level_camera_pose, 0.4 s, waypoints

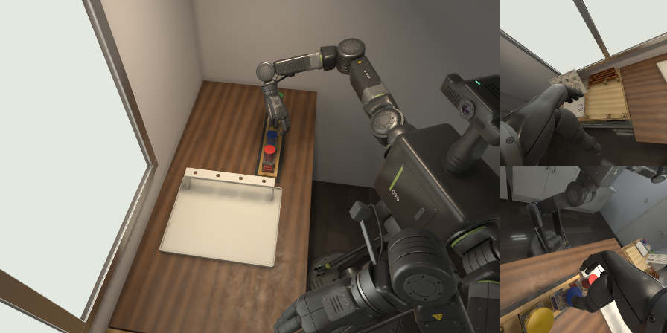R 114 947 938, -1 100 0, 44 0 -90, 53, tips 15 13 124, 23 80 125, 6 81 125, -10 40 66, -21 39 59. L 104 594 140, 1 100 0, 96 0 28, 96, tips 15 12 123, 21 -106 124, 4 -106 125, -13 -107 122, -28 -104 102. Base. Camera 1154, 0 79 61, 100 0 0
R529737484499600500544500410053t500500500i500500500m500500500r500500500l500500500 L526649285501600500596500528096t500500500i500500500m500500500r500500500l500500500 B500500500

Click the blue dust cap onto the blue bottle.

R539726483500600500544500410053t500499500m500499500l500500499 L526648285500600500596500528096
